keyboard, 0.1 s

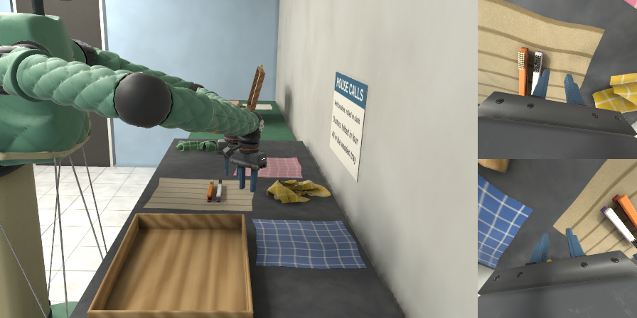R 39 495 1313, 0 100 0, -79 0 61, 33. L -14 517 1520, 0 100 -2, 100 0 0, 30. Base. Camera 1431, 1 29 96, 100 -2 0

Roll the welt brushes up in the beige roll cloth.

R> f3 w7 q3 L> d10 w8
